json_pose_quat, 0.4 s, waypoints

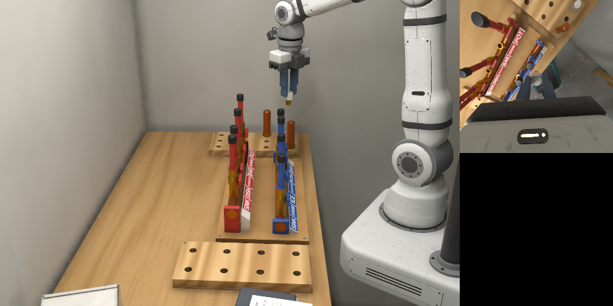R 469 -63 273, 0 -1 -100, -30 -95 1, 23. Base. Camera -246 1136 749, 55 -71 -43, -80 -61 -2
{"arm": {"position": [0.469, -0.063, 0.273], "rotation": [0.004, 0.988, -0.154, 0.003], "gripper": 0.023}, "base": [0.000, 0.000, 0.000]}

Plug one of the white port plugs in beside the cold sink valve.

{"arm": {"position": [0.398, 0.072, 0.285], "rotation": [0.001, 0.988, -0.154, 0.001], "gripper": 0.015}}
